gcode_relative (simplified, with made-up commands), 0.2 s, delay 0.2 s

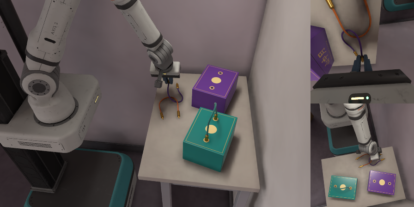R 455 225 764, 7 39 -92, -100 5 -5, 9. Camera 575 -630 1498, -15 69 -71, 99 15 -6

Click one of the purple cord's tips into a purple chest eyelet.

G91 G1 X-1.4 Y0.0 Z21.3 A-5.1 B-2.9 C6.3 S0.1
